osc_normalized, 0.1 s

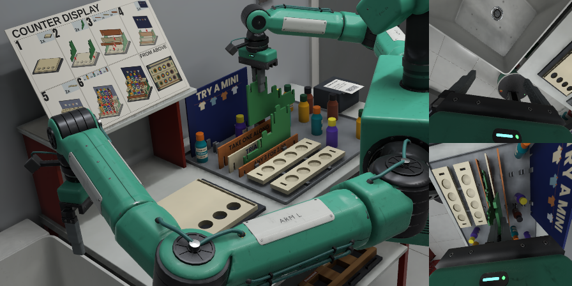R 515 -474 211, -1 0 -100, 90 -44 -1, 5. L 617 343 260, 0 0 -100, 0 -100 0, 110. Base. Camera 35 1181 939, 32 -83 -46, -94 -32 -8

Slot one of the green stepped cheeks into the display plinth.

[0.010, 0.016, 0.019, 0.000, 0.000, 0.000, 1.00, 0.000, 0.000, 0.000, 0.000, 0.000, 0.000, -1.00, 0.000, 0.000, 0.000]
